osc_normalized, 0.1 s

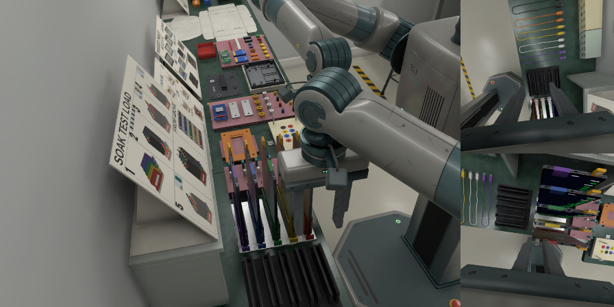R 466 98 289, 9 -1 -100, -6 -100 0, 26. L 543 325 355, 0 0 -100, 100 -6 0, 60. Camera 720 712 893, -8 -75 -65, -97 20 -11

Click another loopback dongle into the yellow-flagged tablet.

[0.004, -0.059, 0.077, 0.000, 0.000, 0.000, 0.60, 0.000, 0.000, 0.000, 0.000, 0.000, 0.000, 0.06]
